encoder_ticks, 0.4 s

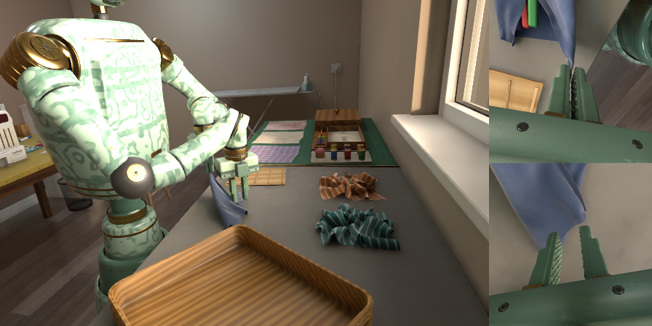R joints 40 6 -55 92 84 -134 -19, 402 -11 70, -2 2 -100, 79 62 0, 22. L joints 36 35 -68 135 97 -139 58, 260 123 102, 0 1 -100, -98 -22 0, 4. Torso joints 369. Base. Camera 670 -792 454, -28 90 -33, 96 27 -8
2502,2113,1421,3094,2999,519,1829,22,2463,2444,1271,3580,3152,469,2712,4,369,0,0,2048

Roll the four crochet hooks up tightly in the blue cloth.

2513,2082,1395,3025,2932,589,1615,22,2464,2444,1271,3581,3153,469,2713,6,369,0,0,2048
